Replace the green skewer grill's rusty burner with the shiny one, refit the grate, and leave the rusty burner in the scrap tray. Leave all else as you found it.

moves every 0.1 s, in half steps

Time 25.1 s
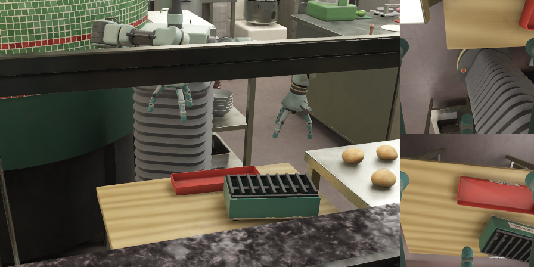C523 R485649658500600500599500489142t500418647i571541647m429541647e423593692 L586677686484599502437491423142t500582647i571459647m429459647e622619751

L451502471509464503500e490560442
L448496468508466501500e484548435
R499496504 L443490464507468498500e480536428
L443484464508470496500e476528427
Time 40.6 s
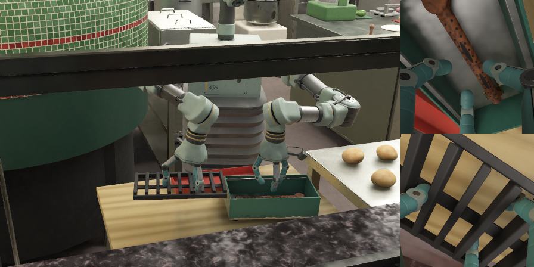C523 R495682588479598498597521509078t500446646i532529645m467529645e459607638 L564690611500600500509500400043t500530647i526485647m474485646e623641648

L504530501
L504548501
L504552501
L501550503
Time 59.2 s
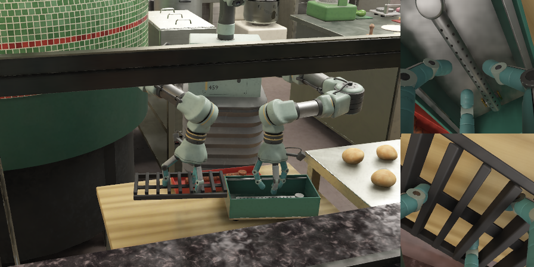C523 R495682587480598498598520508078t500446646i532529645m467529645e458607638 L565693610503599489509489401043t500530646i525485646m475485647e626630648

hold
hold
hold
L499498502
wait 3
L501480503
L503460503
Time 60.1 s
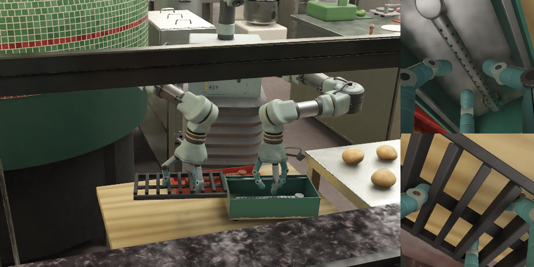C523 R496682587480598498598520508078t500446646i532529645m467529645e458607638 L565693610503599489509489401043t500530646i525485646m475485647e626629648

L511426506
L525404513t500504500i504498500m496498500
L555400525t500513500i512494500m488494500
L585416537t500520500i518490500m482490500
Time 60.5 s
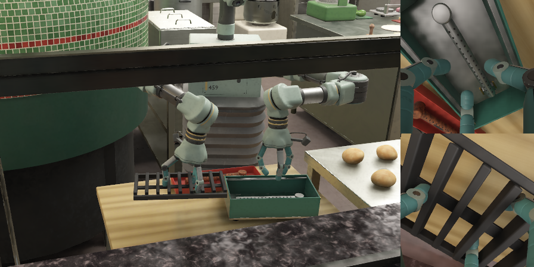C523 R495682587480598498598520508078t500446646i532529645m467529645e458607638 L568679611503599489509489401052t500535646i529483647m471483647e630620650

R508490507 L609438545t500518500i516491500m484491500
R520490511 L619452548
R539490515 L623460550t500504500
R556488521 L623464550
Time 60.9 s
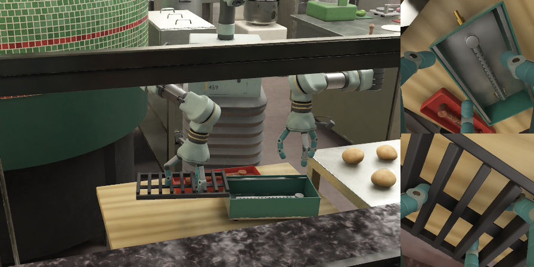C523 R498682588480598498598520508078t500446646i532529645m467529645e460607637 L588670619503599489509489401087t500552646i544474647m456475647e646615663

R577490528 L623464550
R592490533 L621464549
R602490536 L619464548
R606490538 L613466546
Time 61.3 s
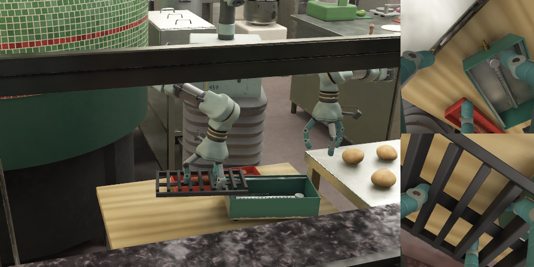C523 R513682593479598498597521508078t500446646i532529645m467529645e470608636 L610664627502599489509489401088t500552646i545474647m455474647e660613681

R607490540 L588472538
R607490540 L561478527
R606490538 L530486517
R604492537
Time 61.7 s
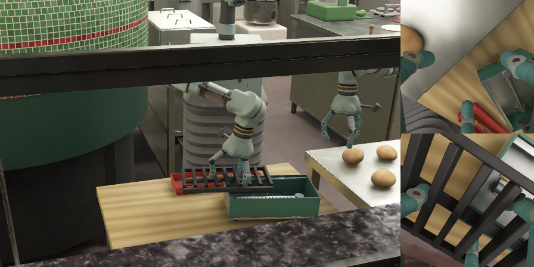C523 R532682599479598498597521508078t500446646i532529645m467529645e485609637 L623660632502599489509489401088t500552646i545474647m455474647e666612692

R606492538 L499496504
R607490540
R606492538
R601498538
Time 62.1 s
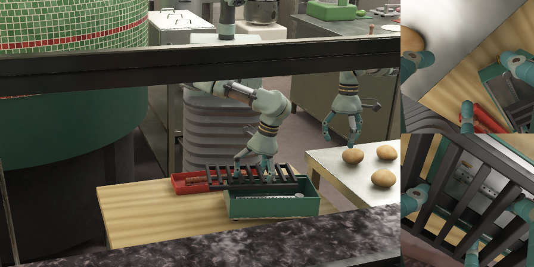C523 R551682605479598498597521508078t500446646i532529645m467529645e502610640 L623660632503599489509489401088t500552646i545474647m455474647e666612692

R584510532
R565518526
R539520517
R521514511
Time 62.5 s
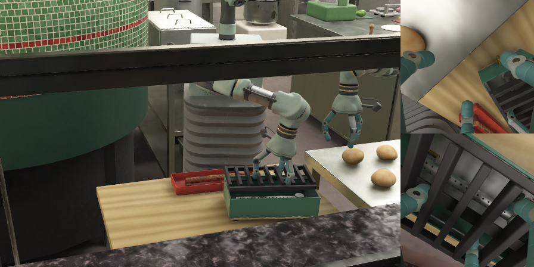C523 R565686609479598498597521508078t500446646i532529645m467529645e516615645 L624660632503599489509489401088t500552646i545474647m455474647e666612692

hold
hold
R498490506499500502500
L499496504
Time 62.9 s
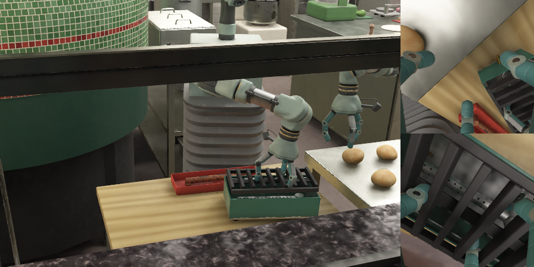C523 R566688609479598498597521508078t500446646i532529645m467529645e517617645 L623660632503599489509489401088t500552646i545474647m455474647e666612692

hold
hold
hold
hold
R494490504
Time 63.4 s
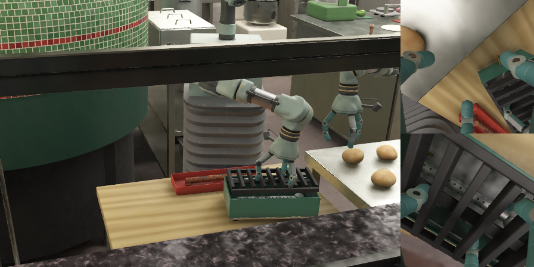C523 R566688609479598498597521508078t500446646i532529645m467529645e518617646 L624660632503599489509489401088t500552646i545474647m455474647e666612692

R492490506 L495496503
hold
R492488504
hold
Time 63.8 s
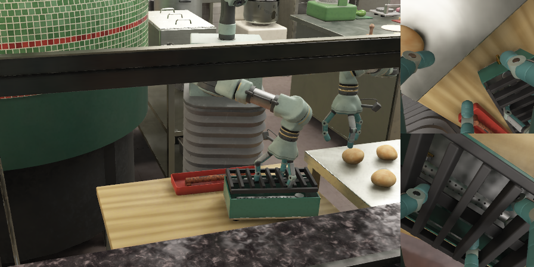C523 R566688610479598498597521508078t500446646i532529645m467529645e517617645 L623660632503599489509489401088t500552646i545474647m455474647e666612691

hold
hold
R498496506
R501500504
R501506503
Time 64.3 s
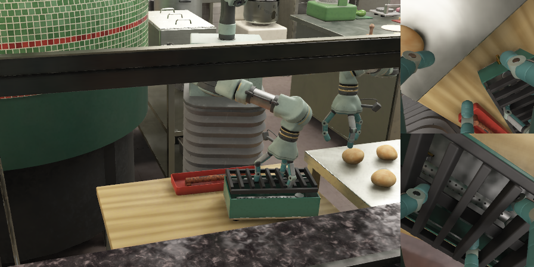C523 R566688609479598498597521508078t500446646i532529645m467529645e517617645 L623660632503599489509489401088t500552646i545474647m455474647e666612691

R501504503499500502500
R499500504e513524506 Le499500497
Re511516506
hold
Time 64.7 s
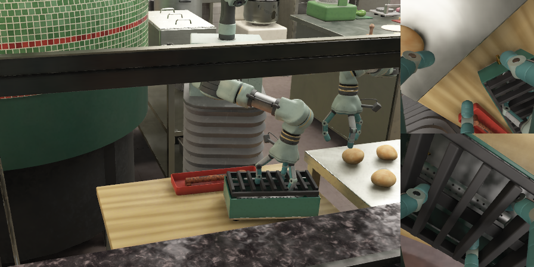C523 R567690609479598498597522508078t500446646i532529645m467529645e518620646 L623660632503599489509489401088t500552646i545474647m455474647e666612692

hold
hold
R497496503
R497500501
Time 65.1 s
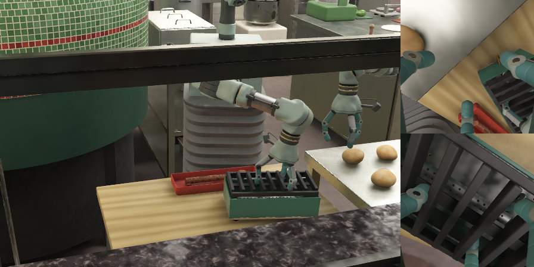C523 R566691609478598498597522508078t500446646i532529645m467529645e518620646 L623660632503599489509489401088t500552646i545474647m455474647e666612691

R497506503
R497508503498500499500
R496508505
R494506504
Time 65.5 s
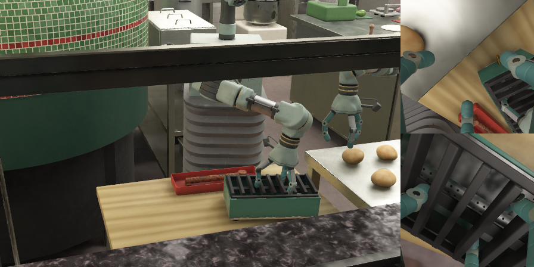C523 R566693609479598498597521508077t500446646i531529645m467529645e518622646 L623660632503599489509489401088t500552646i545474647m455474647e666612692

hold
L497496503
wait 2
R497490503
hold
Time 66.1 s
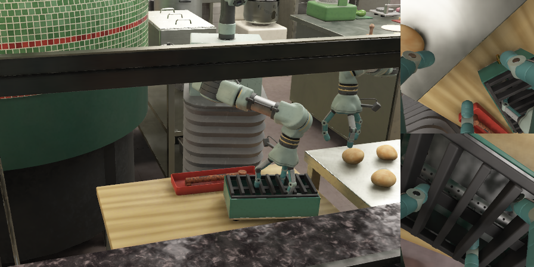C523 R566693609479598498597522508077t500446646i531528645m467529645e519622646 L623660632503599489509489401088t500552646i545474647m455474647e666612691

hold
hold
R496490505
hold
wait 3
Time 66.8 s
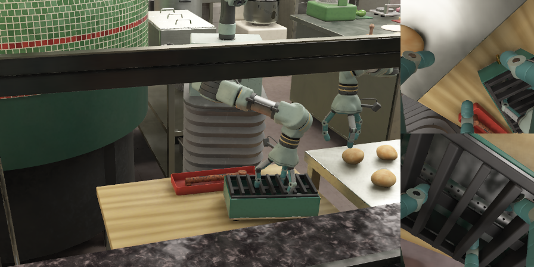C523 R566693609479598498597521508077t500446646i531528645m467529645e518622646 L623660632503599489509489401088t500552646i545474647m455474647e666612691

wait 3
R496496505i466475483m536474483
R496502505t500530495i473480489m528479489
R496506505t500515500i493491499m509491499
Rt500502501i510500501m490500501
R498508506501500498500t500500501i515502501m486502501
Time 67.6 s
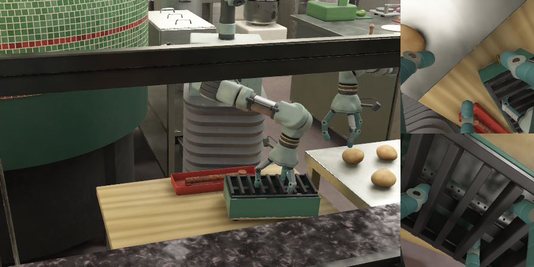C523 R566693609478598497597522508079t500446646i531530646m468531646e519622646 L623660632503599489509489401088t500552646i545474647m455474647e666612691

Ri516501500m485501500
R498508506i517501500m484500500
Rt500502501i516500500m486499500
Rt500501501i516499499m486498499
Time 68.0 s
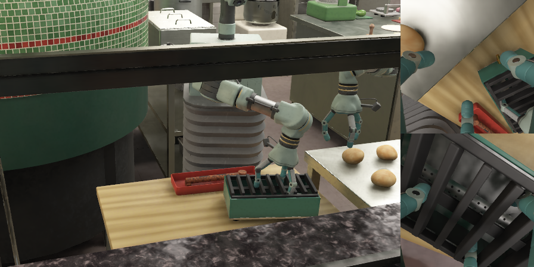C523 R566693609478598497597522508091t500445646i541531647m457532647e519623646 L623660632503599489509489401088t500552646i545474647m455474647e666612691

R499504504503500492500i516498499m488496499
R499498502504500487500t500499500i519499498m485497498
R499492502505500479500t500497501i522500498m482498498
R499488502504498474500i523500497m481498498
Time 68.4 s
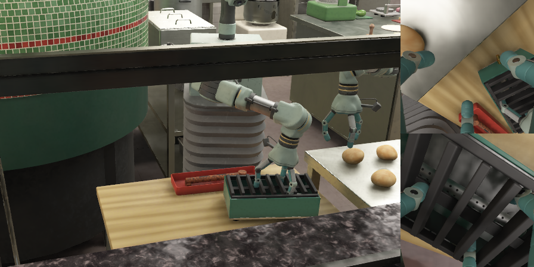C523 R567693609482598499598518508093t500442646i543529648m456530647e517622645 L623660632503599489509489401088t500552646i545474647m455474647e666612691

R499482504502498475500t500498501i524500496m479498497
R499480504501500479500i524500495m479498496
R497474503501500485500t500501500i521501495m481499496
R499464504501500490500m483499497
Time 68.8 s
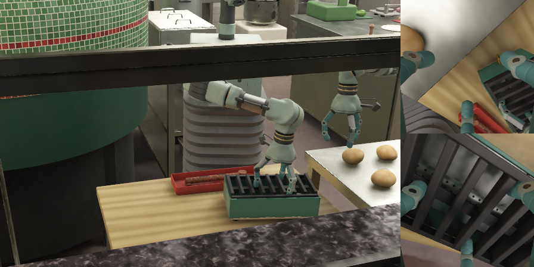C523 R567690609493600500599507508103t500440647i552528646m449528646e509621641 L623660632503599489509489401088t500552646i545474647m455474647e666612691

R499450504t500502500
R496436505t500501500i517503497m484501498
R485420506i501503500m496502499
R474408508i488501503m510503502
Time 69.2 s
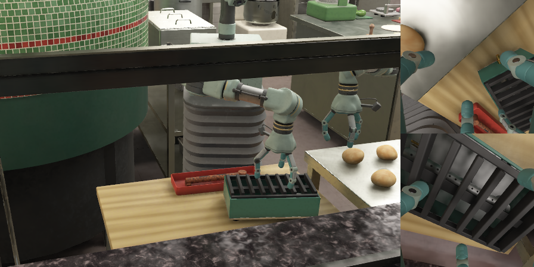C523 R567681609495600500600505508121t500441647i568530643m434528644e506615641 L623660632503599489509489401088t500552646i545474647m455474647e666612692

R454404510i485500503m513502502
R438416515i489499502m511501502
R436438514i494499501
R449460513
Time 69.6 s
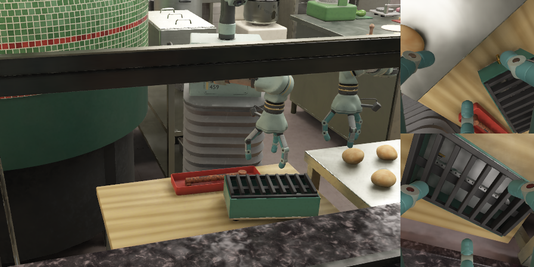C523 R558666610496600500600504508105t500441647i553530646m447530646e496604639 L623660632503599489509489401088t500552646i545474647m455474647e666612691

R470478509
hold
hold
hold
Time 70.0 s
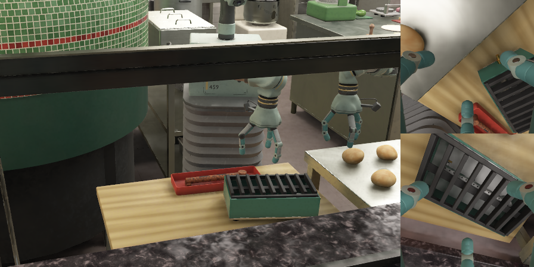C523 R555663611496600500600504508104t500441647i552530647m448530647e492602639 L623660632503599489509489401088t500552646i545474647m455474647e666612692

hold
hold
hold
hold
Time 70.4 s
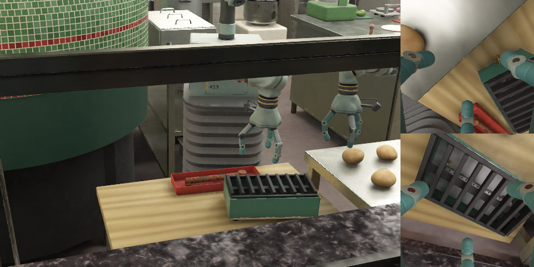C523 R555663611496600500600504508104t500441647i552530647m448530647e492602639 L623660632503599489509489401088t500552646i545474647m455474647e666612692

R497500501
hold
hold
hold
R499496504
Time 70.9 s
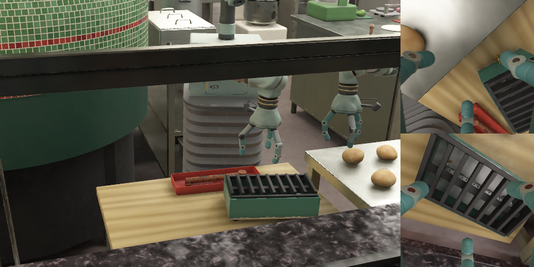C523 R555664611495600500600504508104t500441647i552530647m448530647e492602639 L623660632503599489509489401088t500552646i545474647m455474647e666612692

hold
hold
hold
hold
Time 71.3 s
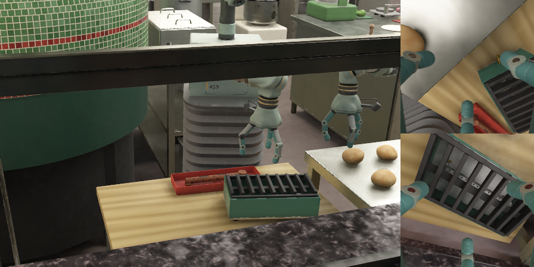C523 R555664611495600500600504508104t500441647i552530647m448530647e492602639 L623660632503599489509489401088t500552646i545474647m455474647e666612692

hold
hold
hold
hold
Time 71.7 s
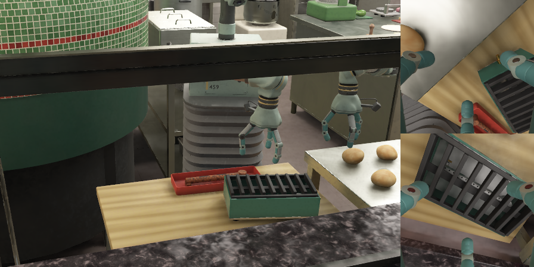C523 R555664611495600500600504508104t500441647i552530647m448530647e492602639 L623660632503599489509489401088t500552646i545474647m455474647e666612692

done
